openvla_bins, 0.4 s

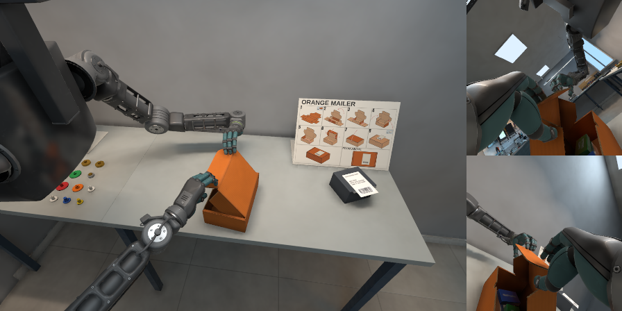R -86 105 744, 45 3 89, 29 -95 -11, 37, tips 16 22 124, 21 74 125, 4 76 125, -12 72 122. L -14 -5 897, 1 95 -30, 20 30 93, 60, tips 15 -10 124, 21 -84 125, 4 -84 125, -12 -84 121. Base. Camera 1607, -2 -75 -66

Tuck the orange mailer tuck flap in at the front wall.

113 103 134 138 126 184 78 127 128 129 128 126 129 128 125 129 128 125 128 128 126 128 140 127 127 156 128 128 128 128 128 128 128 129 128 128 128 128 128 128 128
